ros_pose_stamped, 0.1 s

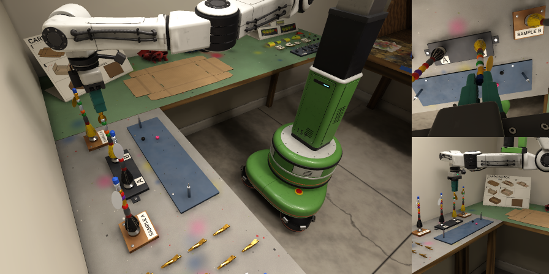R 964 -88 1056, 0 0 -100, -1 -100 0, 11. Base. Camera 1029 573 1447, -42 -63 -65, -84 55 0
pose: {position: {x: 0.9637, y: -0.0879, z: 1.0563}, orientation: {x: -1.000, y: 0.004, z: -0.001, w: 0.002}}
gripper: {position: 0.0107}
base: {forward: 0.0000, left: 0.0000, turn_left: 0.000}

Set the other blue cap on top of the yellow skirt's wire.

pose: {position: {x: 0.9638, y: -0.0880, z: 1.0558}, orientation: {x: -1.000, y: 0.004, z: -0.001, w: 0.002}}
gripper: {position: 0.0207}
base: {forward: -0.0001, left: 0.0001, turn_left: 0.000}
